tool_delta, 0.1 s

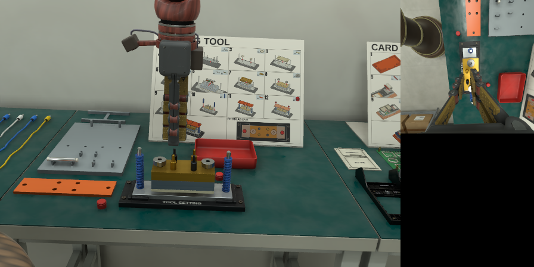R -38 294 695, -1 100 1, 1 -1 100, 15. Camera 1246, 2 39 92, 100 -4 0

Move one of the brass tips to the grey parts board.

R494500509500499500500
